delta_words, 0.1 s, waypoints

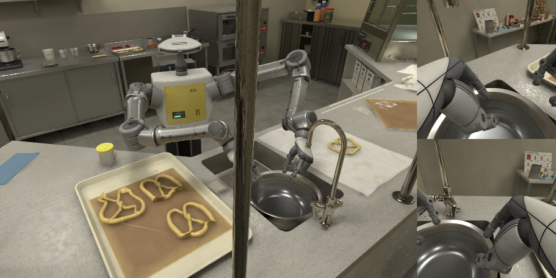R 175 658 854, 53 85 5, 22 -9 -97, 18, tips 15 26 134, 16 75 136, 7 47 80, -11 43 71. L 294 659 883, -50 84 -21, -25 9 96, 18, tips 15 -27 135, 16 -75 136, 7 -47 80, -11 -44 72. Base. Camera 1670, -1 49 87, 100 3 0

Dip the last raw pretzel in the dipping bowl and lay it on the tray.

R right 69 down 3 near 4 tipnear 1 ccw 3 tipright 1 open 1t500499500i500500500m500500499r500500500 L right 72 down 2 near 8 tipnear 1 ccw 1 tipright 1 open 1t500501500i500500500m500500499r500500500 B500500500
